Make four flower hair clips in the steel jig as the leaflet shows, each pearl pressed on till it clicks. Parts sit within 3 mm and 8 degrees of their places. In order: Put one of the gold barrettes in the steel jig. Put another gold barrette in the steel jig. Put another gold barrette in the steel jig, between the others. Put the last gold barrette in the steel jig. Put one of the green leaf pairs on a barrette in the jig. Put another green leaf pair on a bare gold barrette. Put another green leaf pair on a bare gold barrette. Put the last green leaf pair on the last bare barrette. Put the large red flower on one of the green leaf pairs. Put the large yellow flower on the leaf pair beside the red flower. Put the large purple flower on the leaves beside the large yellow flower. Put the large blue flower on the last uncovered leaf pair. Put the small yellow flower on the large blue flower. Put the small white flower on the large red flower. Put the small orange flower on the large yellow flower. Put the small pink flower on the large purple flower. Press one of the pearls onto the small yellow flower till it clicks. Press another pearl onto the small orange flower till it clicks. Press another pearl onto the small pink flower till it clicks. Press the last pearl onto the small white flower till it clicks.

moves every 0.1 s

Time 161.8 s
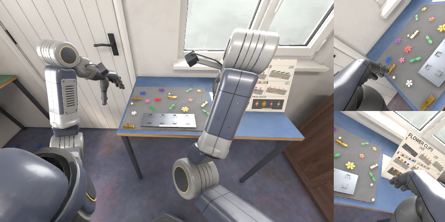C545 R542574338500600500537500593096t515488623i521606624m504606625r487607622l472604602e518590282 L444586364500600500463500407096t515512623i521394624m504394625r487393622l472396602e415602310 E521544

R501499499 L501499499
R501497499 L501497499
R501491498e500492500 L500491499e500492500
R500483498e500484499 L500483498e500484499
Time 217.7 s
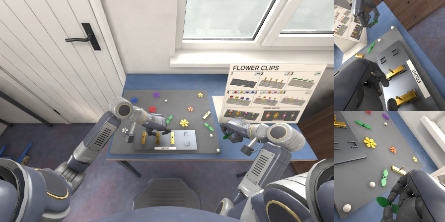C556 R571642308501600501450500587001t518534607i518556609m507545564r490543557l478542552e550632237 L492643315505600498400505492012t518473607i517433608m507458570r490459561l479460556e416623264 E500556

R526500449e503494463 L523492510500478500500m500499504l500500503
R525500449 L529497514500472501500m500499503r500500502l500500502
R524500450e499491468 L531499515501470501500r500500502
R523501453e503487465 L532500515501469501500
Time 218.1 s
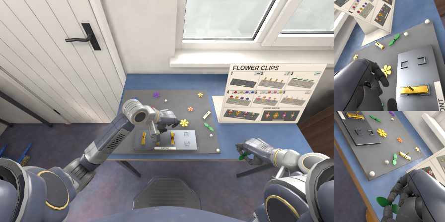C556 R581642286501600501450500587001t518534607i518556608m507545563r490543556l478542551e550629220 L505642321504600500412503452013t518473607i517433608m507457574r490459564l478460558e423625268 E500556

R517501464e507486467 L532500515501468501500r500500502l500500501
R511500477e507488475 L532500516501468501500
R505500489t500504498e505494487 L531500517500469500500
R501500497t500502498i500497498m500500501r500500501l500500501e502498496 L531500516500469500500l501501501
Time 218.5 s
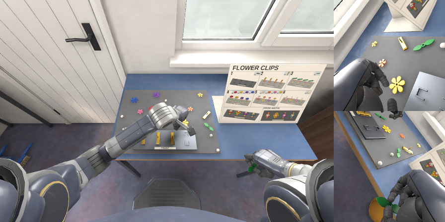C556 R585642278500600500450500587001t518534607i518556608m507545563r490543556l478542551e552624210 L519642329502600500445501417013t518473607i517433608m507457574r490459566l478460559e434624279 E500556

Rm500499502r500499502l501499502 L532500516501468501500
Rt500502499m500499503r500499503 L532499516501468501500
Rm500499503l501499502 L532499515501469500500
L532499515500469500500
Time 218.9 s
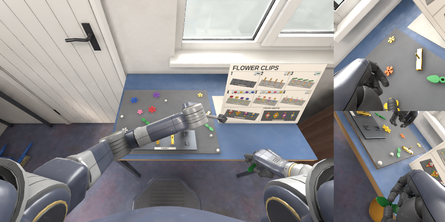C556 R585643278500600500450500587001t518534606i518556608m507544566r490542559l479541553e552624209 L531643335500600501484501401013t518473607i517433608m507457574r490459566l479461560e453617292 E500556

L531499516500469500500e554472517
L531499515500469500500e555469511
L528499514500471499500
L526500512500474499500
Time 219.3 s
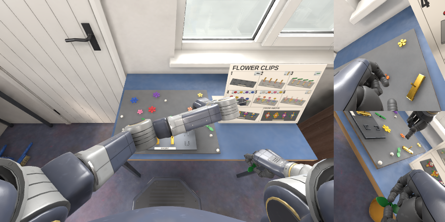C556 R585643278500600500450500587001t518534606i518556608m507544567r490542560l479540554e552624209 L546643343500600500535500406013t518473607i517433608m507457574r490459566l479461560e478604296 E500556

R499499499 L522503511500478500500
L517507509500482500500
L510510506501488500500
L503509502501494500500
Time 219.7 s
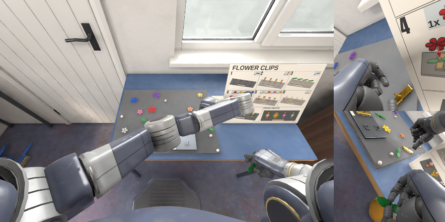C556 R585643278500600500450500587001t518534606i518556608m507544567r490542560l479540554e552624209 L553646346500600500556500417013t518473607i517433608m507457574r490459566l479461560e496590292 E500556

L499506500
hold
hold
L499500499
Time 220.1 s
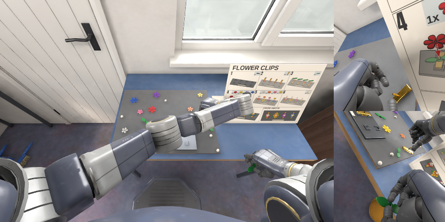C556 R585643278500600500450500587001t518534606i518556608m507544567r490542560l479540554e552624209 L554647346500600500557500418013t518473607i517433608m507457574r490459566l479461560e497589291 E500556

hold
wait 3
R498499499 L498499500
hold
hold
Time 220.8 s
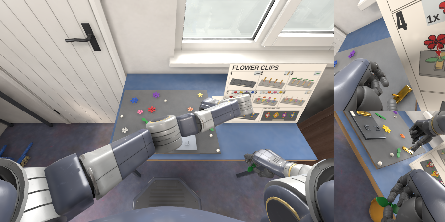C556 R585643278500600500450500587001t518534606i518556608m507544567r490542560l479540554e552624209 L553647347500600500557500418013t518473607i517433608m507457574r490459566l479461560e497590291 E500556

R499500499
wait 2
L499504498
L498510498
L498514498
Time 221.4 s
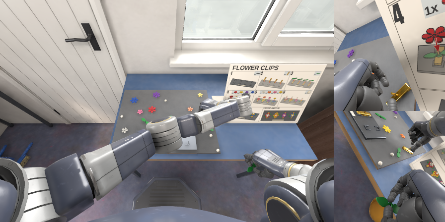C556 R585643278500600500450500587001t518534606i518556608m507544567r490542560l479540554e552623209 L553650346500600500557500418013t518473607i517433608m507457574r490459566l479461560e497590290 E500556

L499515499
L499512499
L499508499t500496500i501504500
L499505499t500495500i501505500
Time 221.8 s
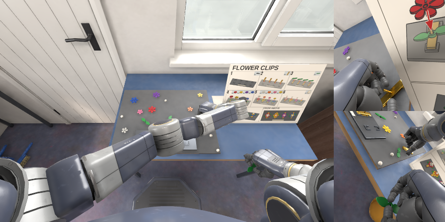C556 R585643278500600500450500587001t518534606i518556608m507544567r490542560l479540554e552623209 L553655346500600500557500418013t518473607i517433608m507457574r490459566l479461560e499590289 E500556

L500503499i501505500
Li500505500
Li500505500
Lt499498500i500505500
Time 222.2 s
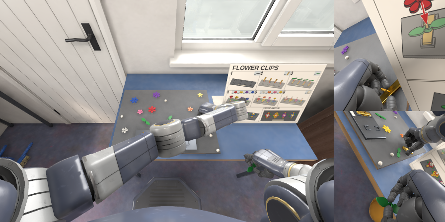C556 R585643278500600500450500587001t518534606i518556608m507544567r490542560l479540554e552623209 L553656346500600500557500418005t518468607i518440608m507457574r490459566l479461560e500589288 E500556

Lt500498500i500501500
Lt500499498i500502498r500500499l500500499
Lt501497497i501504497m500500497r500500497l500500498
Ll501500497
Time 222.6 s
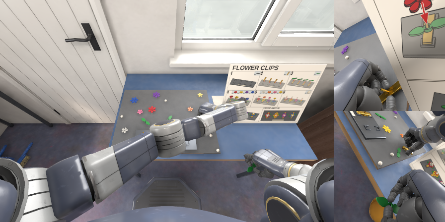C556 R585643278500600500450500587001t518534606i518556608m507544567r490542560l479540554e552623209 L553656346500600500557500418004t518468606i518442607m507457574r490459565l479461559e500589288 E500556

Lt501496499i501505499m500500497r500500497
Lt500497499m500500497r500500497l501500497
Li501505498m500500497
Lm500500497r499500497l500500498
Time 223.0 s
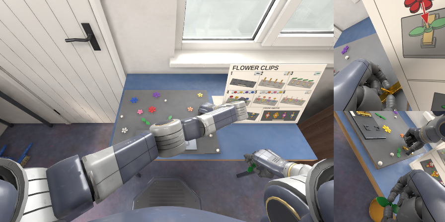C556 R585643278500600500450500587001t518534606i518556608m507544567r490542560l479540554e552623209 L553656346500600500557500418002t518467606i519442608m507456569r491460561l480461555e500589288 E500556

L498493499m500500497r499500497l500500498
L498485499
L497477497500504500500m500500497r500499497l500499498
L495473495500510500500
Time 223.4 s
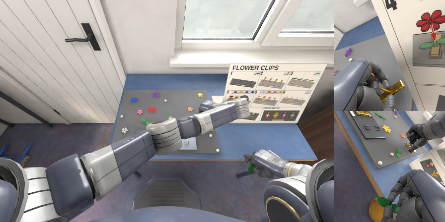C556 R585643278500600500450500587001t518534606i518556608m507544567r490542560l479540554e552623209 L553650346500600500555500416002t518467606i519442608m507456566r490460559l479461553e496592291 E500556

L492476492500516500500
L489482488499522500500m500499498r500499499l500499499
L487489486499526500500e460524509
L486495484500529500500e458524506
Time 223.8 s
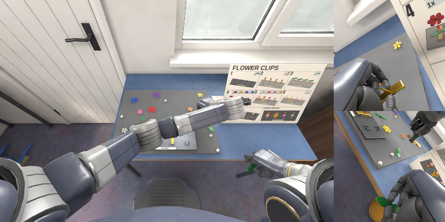C556 R585643278500600500450500587001t518534606i518556608m507544567r490542560l479540554e552623209 L550643342500600500531500405002t518466606i519442608m507456564r490459557l479460552e480603296 E500556

L486499483500531500500m500499499r500499499l500499499e458524501
L486500483500532500500e459521498
L486499484500532500500
L486499484500532500500
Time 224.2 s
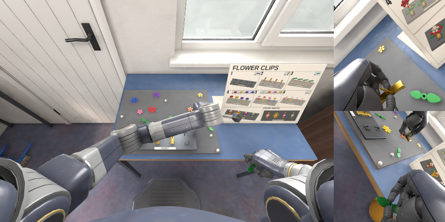C556 R585643278500600500450500587001t518534606i518556608m507544567r490542560l479540554e552624209 L543642334500600500477500403003t518466606i519442608m507455563r490458556l478458551e462612295 E500556

L486500484499531500500
L485500484499531500500
L485500484500532500500
L486499484500532500500e471505494
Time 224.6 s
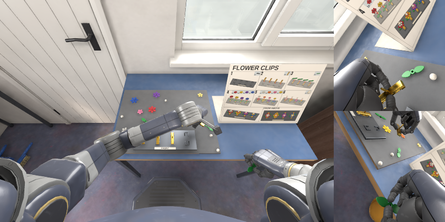C556 R585643278500600500450500587001t518534606i518556608m507544567r490542560l479540554e552624209 L537642328500600500434500425003t518466606i519442608m507455563r490458556l478458551e447618291 E500556

L486499484500532500500e474501497
L485500484500532500500
L485500484499531500500
L486500484499531500500
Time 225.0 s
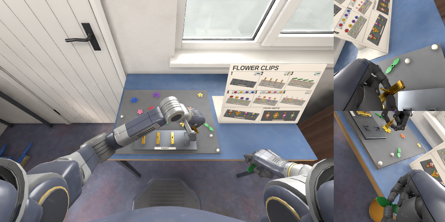C556 R585643278500600500450500587001t518534606i518556608m507544567r490542560l479540554e552624209 L531642321500600500407500464003t518466606i519442608m507455563r490458556l478458551e437618289 E500556

L486501485500531500500
L486503485500530501500
L489508488499524501500
L493516493499515500500
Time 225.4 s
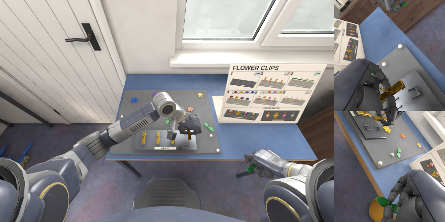C556 R585643278500600500450500587001t518534606i518556608m507544567r490542560l479540554e552624209 L525644315500600500400500507003t518466606i519442608m507455563r490458556l478458551e433617290 E500556

L496519496500507500500
L498517498
L499512499
hold
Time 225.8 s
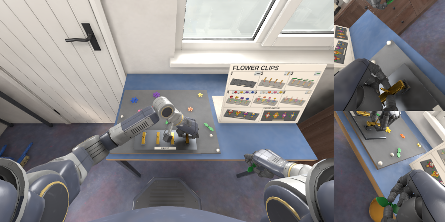C556 R585643278500600500450500587001t518534606i518556608m507544567r490542560l479540554e552624209 L524651314500600500401500513003t518466606i519442608m507455563r490458556l478458551e432619287 E500556

hold
hold
hold
L499502500499497497500e496503494
L499505501499494494500
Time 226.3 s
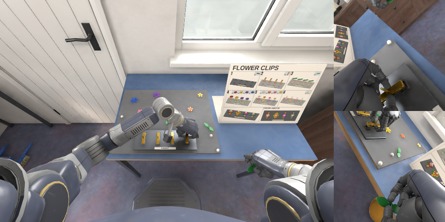C556 R585643278500600500450500587001t518534606i518556608m507544567r490542560l479540554e552624209 L524652314502600499401502511003t518466606i519442608m507455563r490458556l478458551e432619286 E500556

L498505500499496495500
L499503499
L500501497
L500501496
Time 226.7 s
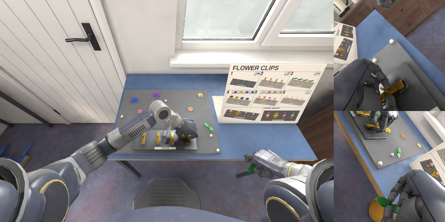C556 R585643278500600500450500587001t518534606i518556608m507544567r490542560l479540554e552624209 L525653314506600499400506507003t518466606i519442608m507455563r490458556l478458551e431621282 E500556

L501501497
L502500498
L501499501
L501499503
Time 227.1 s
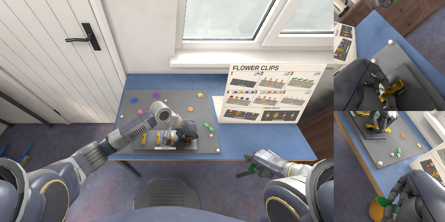C556 R585643278500600500450500587001t518534606i518556608m507544567r490542560l479540554e552624209 L525654313506600498400506507003t518466606i519442608m507455563r490458556l478458551e431621282 E500556

L499500502
L498500500
L498500498
L499501497
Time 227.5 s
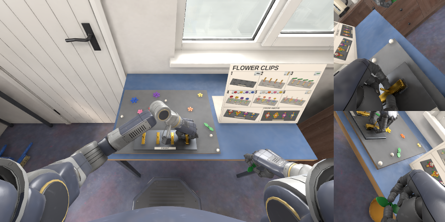C556 R585643278500600500450500587001t518534606i518556608m507544567r490542560l479540554e552624209 L524654314506600499400506507003t518466606i519442608m507455563r490458556l478458551e431621282 E500556

L500501498
L500501499t501498499
hold
hold
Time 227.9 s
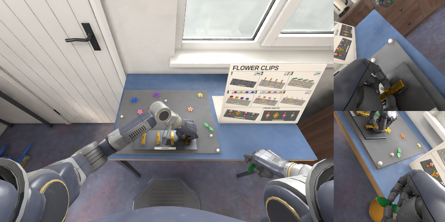C556 R585643278500600500450500587001t518534606i518556608m507544567r490542560l479540554e552624209 L525654314506600499400506507003t518466606i519442608m507455563r490458556l478458551e431622282 E500556

Li500504498
Re502498496 Lt500499500i500501500
Lt500501500i500499500
Re503498496 Lt500503500i500498500
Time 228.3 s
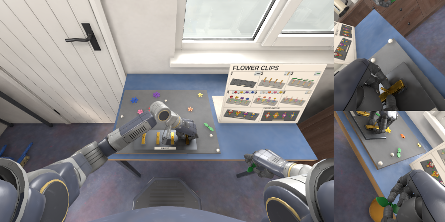C556 R585643278500600500450500587001t518534606i518556608m507544567r490542560l479540554e553623208 L525654314506600498400506508004t518467606i518441608m507455563r490458556l478458551e431622282 E500556

Lt500504501i500497499
Lt500505501i500496499
Lt499507501i499494500m500501505r500500503l500501504
L499500500t499507501m500502507r500501504l500501503
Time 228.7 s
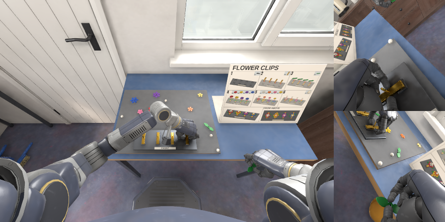C556 R585643278500600500450500587001t518534606i518556608m507544567r490542560l479540554e553623207 L525654314506600498400506508010t518471606i518437607m507455563r490458557l478459551e431622282 E500556

Lt499506501m500501508r500502507l501502506
Lt499505501m500500506r500501504l500501503
R498499500 Lt499504501m500500505r500500504l500500503
R491499503500501500500e499495492 Lr500500502l500500502
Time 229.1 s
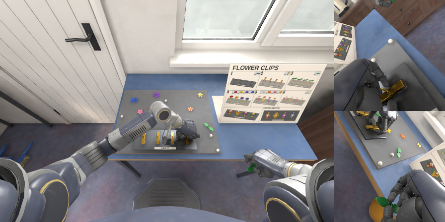C556 R585643278500600500450500587001t518534606i518556608m507544567r490542560l479540554e553623207 L525654314506600498400506507015t517475606i517434608m507456572r490459563l478460556e431622282 E500556

R481499507500503500500e495492488 L499499499r500500502
R467500513500504500500e490491486 L499494499t499502501r500500502
R455500519500505500500 L499488499t499501501r500500502l501500501
R449499522501506500500 L499480499t500497500r500501501
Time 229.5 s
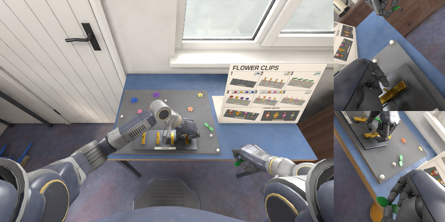C556 R574643283500600499454501589001t518534606i518556608m507544567r490542560l479540554e550619201 L525653314506600498400506507017t517477607i517434608m507457574r490459565l478460558e431621283 E500556

R446498522501507500500t501503499r500499501l500500501 L497476500500499500500t501496500i500501500l501501501
R446498522501507500500t501503498r500499500 L487478505500493500500t500498499i500502499
R446499523501507500500t501504498i501496498m500500499r500500499l500500499 L474484511500486501500t501497498i501505498m500500498r500500498l500500499
R446499524501507500500m500501498r500501498l500501498 L458492518500479502500t500500499i500501500m499500500r499500500l500500501e482507476
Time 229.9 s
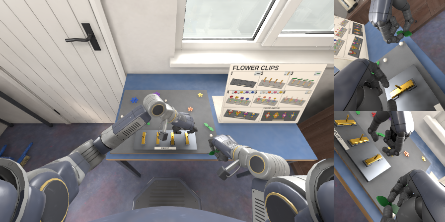C556 R548643295501600499465501594001t518534606i518556608m507544567r490541560l479540554e553617200 L519643317506600499400506496013t517474606i518436607m507457574r490460566l479461559e428621282 E500556

R446499524501506501500t501505498i501495498r500501498 L447497524500474502500t500497499i500502499m500500499r500500499l500500499e482511466
R445499523501506501500m500501498r499501498l500501498 L442499526500471502500t500499501i499497501m500500501r500500501l500500501e488512463
R446500522500507500500m500500498r499501498 L441500526500470502500m500500501e494511466
R448502522500507500500t500505497 L441502526499470503500e499508471
